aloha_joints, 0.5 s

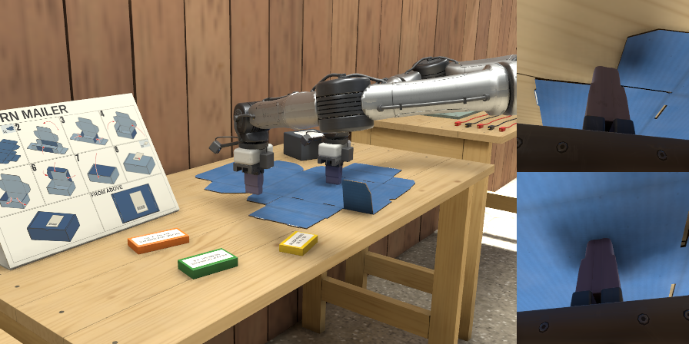R joints 82 11 -102 73 86 -75 64, 580 -13 15, 0 0 -100, -2 -100 0, 0. L joints 83 29 -97 60 90 -78 30, 666 252 43, -1 -1 -100, -2 -100 1, 0. Torso joints 255. Camera -55 1379 451, 51 -82 -26, -85 -53 0
[1.441, 0.514, -1.688, 1.047, 1.572, -1.359, 0.519, 0.00, 1.431, 0.197, -1.778, 1.272, 1.508, -1.303, 1.118, 0.00, 0.255]

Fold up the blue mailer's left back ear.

[1.427, 0.508, -1.689, 1.035, 1.557, -1.342, 0.515, 0.00, 1.419, 0.194, -1.786, 1.261, 1.499, -1.291, 1.114, 0.00, 0.254]
